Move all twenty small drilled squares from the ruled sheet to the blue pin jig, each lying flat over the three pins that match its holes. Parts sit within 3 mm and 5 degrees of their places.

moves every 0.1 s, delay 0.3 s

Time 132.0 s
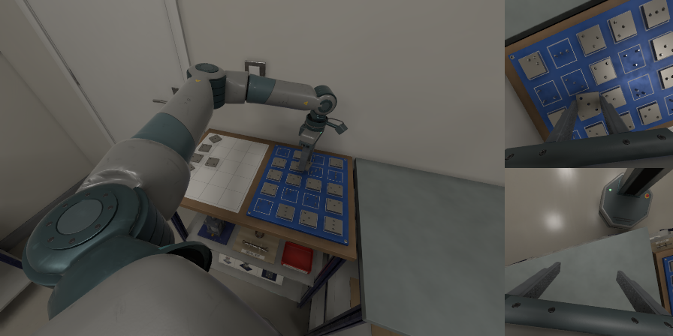C545 R644584252500600500427500569128e632489172 L558632386499600500452499412050e477552377 E544544

L505501500500495500500
hold
hold
hold
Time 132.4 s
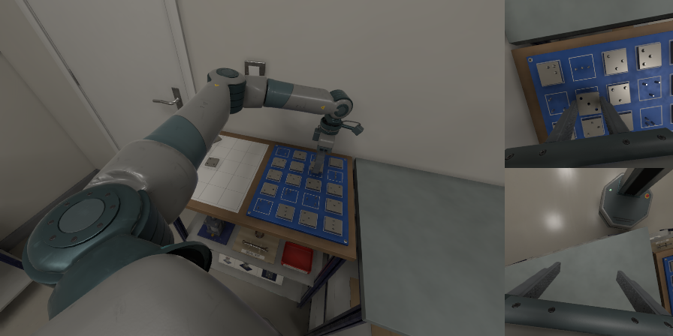C545 R644584252500600500427500569128e632489172 L567635386500600500467500406050e483553376 E544544

hold
hold
L498499499
L497499500
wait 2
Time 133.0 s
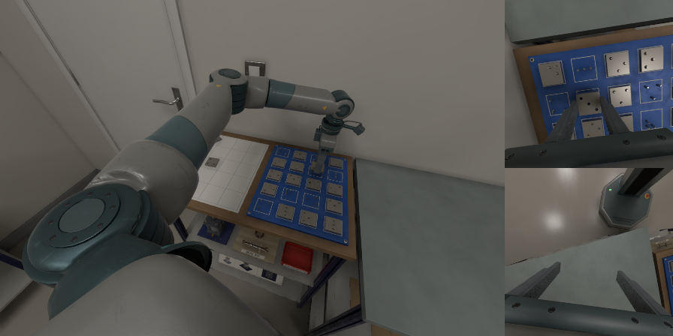C545 R644584252500600500427500569128e632489172 L567635386499600500468500405050e484553376 E544544

hold
hold
L499504499
L499508499
L499512499
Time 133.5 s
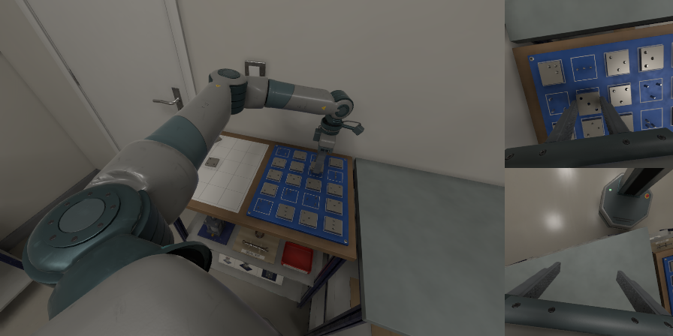C545 R644584252500600500427500569128e632489172 L567635386499600500468500405050e484553376 E544544

L499512499
L499509499
L499506499500500499510
L499502499500500500508
